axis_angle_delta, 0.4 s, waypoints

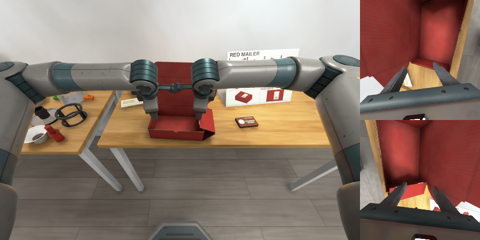R 609 -91 134, 49 -9 -87, 85 -16 50, 90. L 612 119 129, 49 8 -87, -86 -14 -50, 90. Base. Head 0 46. Camera 136 0 544, 69 0 -72, 0 -100 0

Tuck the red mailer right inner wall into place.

right position: -1.0 -5.7 1.9; rotation: 0.99 -0.04 -0.10 9.6
left position: 0.4 0.1 -0.9; rotation: -0.02 0.03 -1.00 3.4
base: 0.0 0.0 0.0
head: -0.1 -0.1
